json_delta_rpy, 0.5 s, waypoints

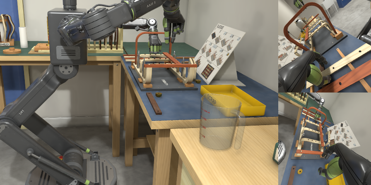R 435 -312 1082, 0 0 -100, 49 87 0, 36, tips 15 21 124, 24 73 125, 6 73 125, -10 40 66, -21 39 60. L 500 312 881, 0 -6 -100, 0 100 -6, 37, tips 15 -21 125, 23 -73 125, 6 -72 125, -10 -40 66, -21 -39 59. Base. Camera 120 -1477 1264, 16 93 -33, 99 -16 4

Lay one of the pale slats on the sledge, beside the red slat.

{"right": {"position": {"x": 0.0, "y": 0.0, "z": -0.3}, "thumb": {"thumb_x": 0.1, "thumb_y": 0.1, "thumb_z": 0.0}, "index": {"index_x": 0.0, "index_y": 0.5, "index_z": 0.0}, "middle": {"middle_x": 0.0, "middle_y": 0.5, "middle_z": 0.0}, "little": {"little_x": 0.2, "little_y": 0.0, "little_z": 0.1}}, "left": {"position": {"x": 2.3, "y": 0.5, "z": -17.5}, "rotation": {"roll": 0.5, "pitch": -0.1, "yaw": -0.8}, "thumb": {"thumb_x": 0.0, "thumb_y": -0.1, "thumb_z": 0.0}, "index": {"index_x": 0.0, "index_y": -0.9, "index_z": 0.5}, "middle": {"middle_x": 0.0, "middle_y": -0.4, "middle_z": 0.0}, "ring": {"ring_x": -0.1, "ring_y": 0.1, "ring_z": 0.0}, "little": {"little_x": 0.4, "little_y": -0.1, "little_z": 0.1}}, "base": {"forward": 0.1, "left": 0.0, "turn_left": 0.0}}
